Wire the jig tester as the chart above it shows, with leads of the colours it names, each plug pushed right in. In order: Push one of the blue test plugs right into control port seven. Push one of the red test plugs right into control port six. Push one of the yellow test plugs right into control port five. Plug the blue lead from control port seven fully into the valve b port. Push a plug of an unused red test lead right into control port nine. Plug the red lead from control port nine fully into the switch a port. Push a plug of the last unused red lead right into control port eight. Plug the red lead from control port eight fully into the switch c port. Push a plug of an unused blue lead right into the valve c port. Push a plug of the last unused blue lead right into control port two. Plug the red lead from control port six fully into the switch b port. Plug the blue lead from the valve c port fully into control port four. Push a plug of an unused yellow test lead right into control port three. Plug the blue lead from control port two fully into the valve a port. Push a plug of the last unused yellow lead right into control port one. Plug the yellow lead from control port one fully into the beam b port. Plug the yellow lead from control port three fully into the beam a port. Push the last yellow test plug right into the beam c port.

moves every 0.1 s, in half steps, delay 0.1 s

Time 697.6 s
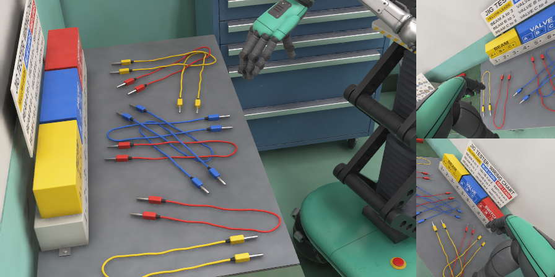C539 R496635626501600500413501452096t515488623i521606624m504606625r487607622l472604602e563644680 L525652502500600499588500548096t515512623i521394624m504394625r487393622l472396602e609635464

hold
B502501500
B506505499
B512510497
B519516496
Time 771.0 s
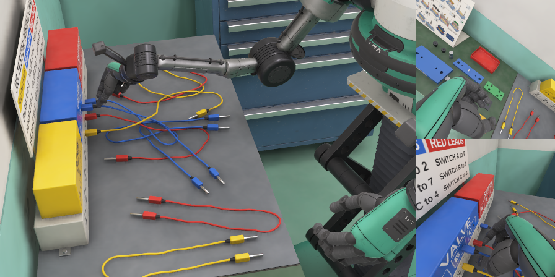C539 R426700548444583492485500599013t515528624i515567625m506543573r490540565l478540558e533686557 L538654395454557568558461572025t515474624i521433626m504433625r488432622l473431609e657606394

R534486605500484498500i500499500
R529492610500482498500
R525496611500482500500l501500501
R525498611500482500500
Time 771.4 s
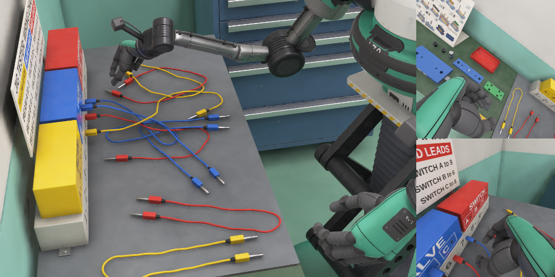C539 R433696566446583486475501597013t515527624i515567625m506543574r490540566l478539559e542689572 L538654395454557568558461572025t515474624i521433626m504433625r488432622l473431609e658606394

R525498611500482500500
R525498611500482500500e549486566
R525498611500482500500
R525502611500482498500
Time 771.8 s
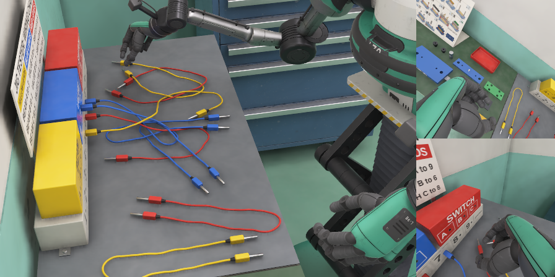C539 R438696588448583478462501593013t515527624i515567625m506543574r490540566l479539560e553687586 L538654395454557568558461572025t515474624i521433626m504433625r488432622l473431609e658606394

R525510611500484498500
R521522604500484500500
R510550584500482500500
R498578558500482500500
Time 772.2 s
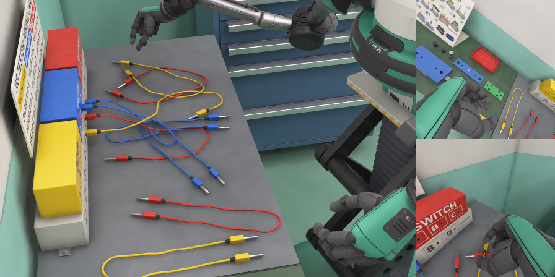C539 R442698610452583471451502587013t515527624i515567625m506543574r490540566l479539560e561683595 L538654395454557568558461572025t515474624i521433626m504433625r488432622l473431609e658606394

R488596526500484500500
R482596500500484500500
R482582486500488500500
R487560487500494500500
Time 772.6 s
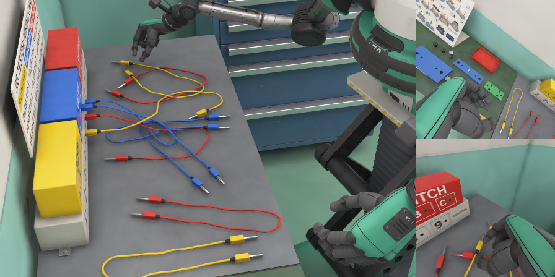C539 R440717617457583464439503579013t515527624i515567625m506543574r490540566l479539560e560683596 L538654395454557568558461572025t515474624i521433626m504433625r488432622l473431609e658606394

R493534489
R497512495
R500502498
hold
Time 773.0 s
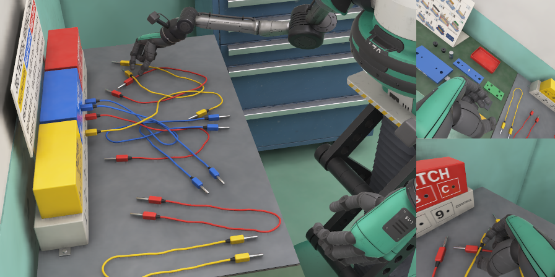C539 R438723615457583464438503579013t515527624i515567625m506543574r490540566l479539560e559683595 L538654395454557568558461572025t515474624i521433626m504433625r488432622l473431609e658606394

hold
R498500499500498498500
R493502498501496496500
R491502496505494495500
R490502494505492495500
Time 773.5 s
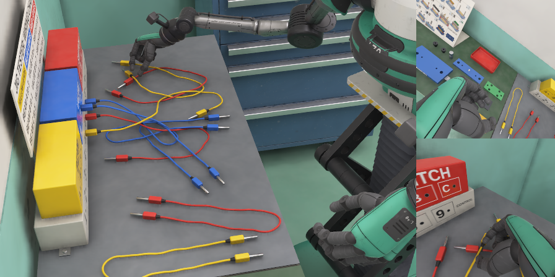C539 R438723615459583463437503578013t515527624i515567625m506543574r490540566l479539560e558683595 L538654395454557568558461572025t515474624i521433626m504433625r488432622l473431609e658606394

R490500492505492495500
R490502492503492495500
R490502494505492495500
R490502494505492495500
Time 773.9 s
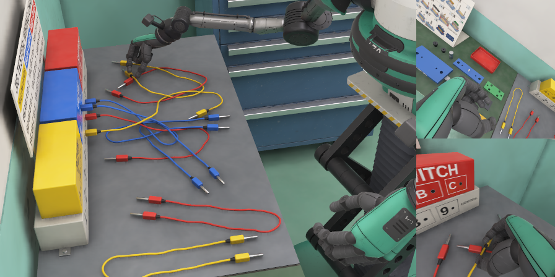C539 R436724614464586464433503574013t515527624i515567625m506543574r490540566l479539560e555681597 L538654395454557568558461572025t515474624i521433626m504433625r488432622l473431609e658606394

R488500495505494495500
R488502493503494495500
R490502494505492495500
R490502494505492495500
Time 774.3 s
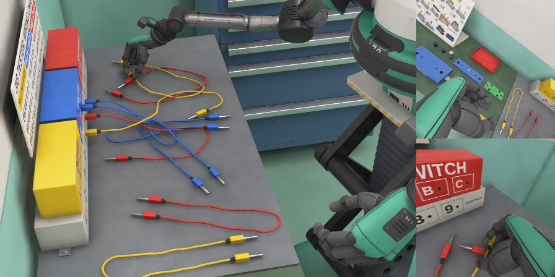C539 R434724612469588465429503571013t515527624i515567625m506543574r490540566l479539560e551679597 L538654395454557568558461572025t515474624i521433626m504433625r488432622l473431609e658606394

R490500494505492495500
R490502494503492495500
R490504492503492495500
R490504494505494495500
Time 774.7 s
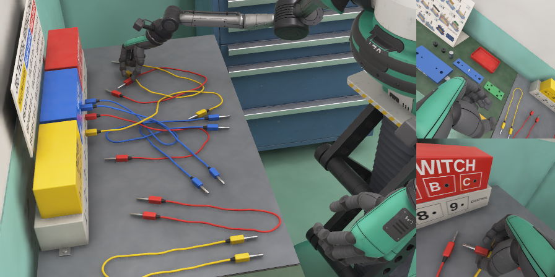C539 R433725611474590466426504567013t515527624i515567625m506543574r490540566l479539560e549678598 L538654395454557568558461572025t515474624i521433626m504433625r488432622l473431609e658606394

R493506496505494495500
R495506497503494495500
R497510497
R500510498502498500500
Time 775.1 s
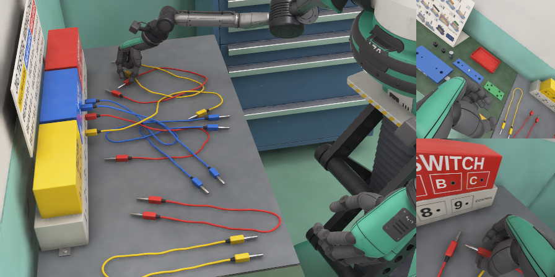C539 R431726611479592468423505564013t515527624i515567625m506543574r490540566l479539560e546677598 L538654395454557568558461572025t515474624i521433626m504433625r488432622l473431609e658606394

R500510500
R503510503
R503508505
R506508507
